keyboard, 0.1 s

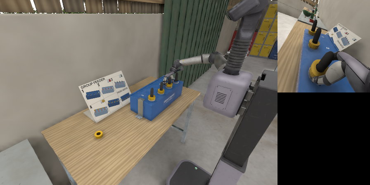R 263 535 1064, 7 92 -38, -98 0 -18, 45, tips 13 7 105, 20 66 105, 5 65 105, -9 36 47. Base. Camera 713, 0 50 86, 100 0 0

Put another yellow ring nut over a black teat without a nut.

> e5 x15
